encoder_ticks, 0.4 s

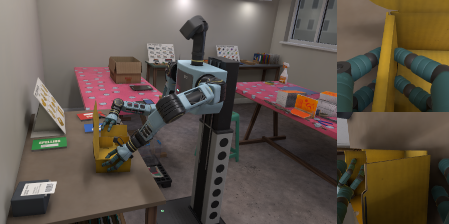R joints 0 10 7 101 63 -75 103, 498 -157 71, 43 73 -52, -10 -54 -84, 102, tips 18 -59 131, 19 59 131, -19 57 132, -19 -59 131. L joints 87 27 -135 105 7 -61 -150, 536 114 38, 79 -6 -61, -11 -99 -5, 3, tips 19 6 129, 19 -12 131, -19 -11 130, -19 7 128. Torso joints 692. Base. Camera 703 1252 729, -36 -87 -34, -93 36 6
2051,2167,2123,3193,2763,1195,3224,102,18,-59,131,19,59,131,-19,57,132,-19,-59,131,3039,2352,514,3244,2132,1360,344,3,19,6,129,19,-12,131,-19,-11,130,-19,7,128,692,0,0,2048

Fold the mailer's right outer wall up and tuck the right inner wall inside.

2051,2166,2122,3193,2762,1196,3224,101,18,-59,131,19,58,131,-19,58,131,-19,-59,131,3029,2353,511,3238,2105,1358,358,4,19,9,129,19,-14,131,-19,-13,130,-19,9,128,692,0,0,2048
